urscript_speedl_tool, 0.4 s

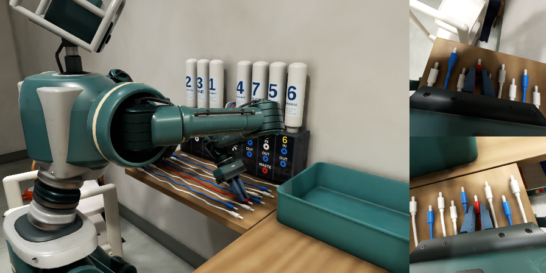R 123 478 865, 43 80 -42, -69 0 -73, 13. L -215 477 1189, -44 80 41, 69 1 73, 12. Base. Camera 1273, 0 29 96, 100 1 0

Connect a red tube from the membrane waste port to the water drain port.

speedl(in_tool([0.024, 0.007, -0.037, 0.07, 0.01, -0.07]), a=5) # right
rq_move(254) # right
speedl(in_tool([0.024, -0.006, -0.036, -0.05, 0.00, 0.06]), a=5) # left
rq_move(255) # left
set_base([0.000, 0.000, 0.000])
